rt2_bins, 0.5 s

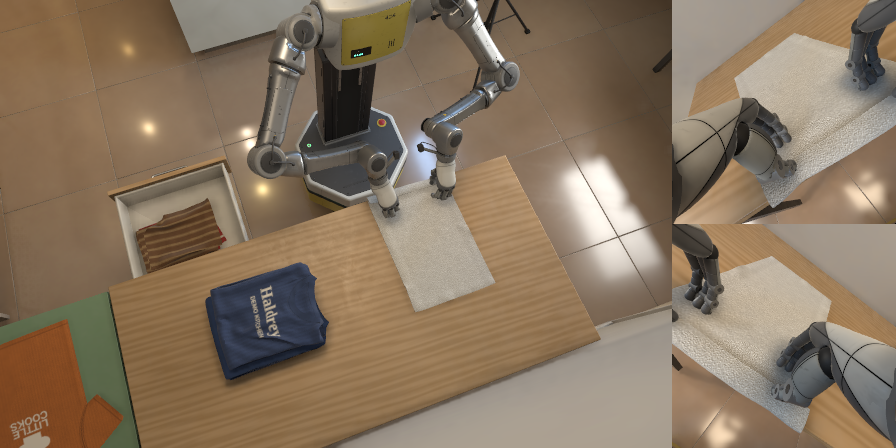R 529 -71 822, -11 9 -99, 99 9 -10, 28, tips 15 28 134, 25 73 135, 6 74 135, -11 73 131. L 530 106 821, -11 -9 -99, -99 8 11, 28, tips 15 -29 134, 25 -73 136, 6 -73 135, -12 -74 132. Base. Camera 1081 -469 2459, -31 11 -94, 33 94 0

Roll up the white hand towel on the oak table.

0 125 128 139 129 120 128 185 128 128 128 128 128 128 128 128 128 128 128 128 125 128 139 128 121 128 184 128 128 128 128 128 128 128 128 128 128 128 128 128 128 128
